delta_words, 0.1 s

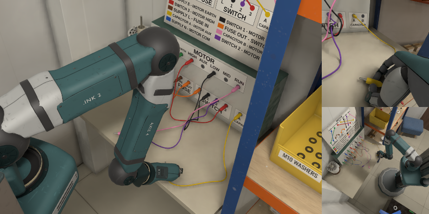R 30 920 654, 3 84 54, 100 0 -7, 4, tips 18 32 107, 19 57 108, 6 45 63. Base. Camera 1717, 1 70 72, 100 -1 0

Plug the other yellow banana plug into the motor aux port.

R right 0 open 6t499495499i499504499m500500500 B500500500
